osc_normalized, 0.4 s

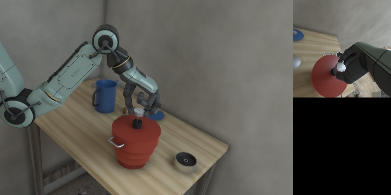R 416 -410 212, 0 0 -100, 63 -77 0, 30, tips 20 32 148, 31 81 151, 8 80 149, -14 51 67. Base. Camera -172 -747 589, 79 43 -43, 53 -84 14

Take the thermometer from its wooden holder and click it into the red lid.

[-0.002, -0.001, -0.104, 0.000, 0.000, 0.000, 0.75, 0.008, 0.018, -0.012, -0.003, -0.013, -0.012, 0.001, -0.009, -0.005, 0.000, 0.000, 0.000, 0.000, 0.000, 0.000]
